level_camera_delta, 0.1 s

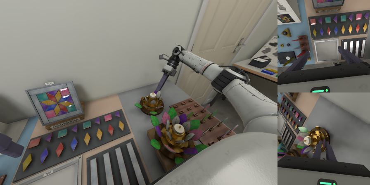R 133 403 489, -41 85 -32, 47 50 73, 17. L -366 260 47, 0 100 0, 90 0 45, 128. Base. Camera 479, 0 66 75, 100 0 0

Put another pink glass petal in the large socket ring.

R510481506 L500500500 B500500500
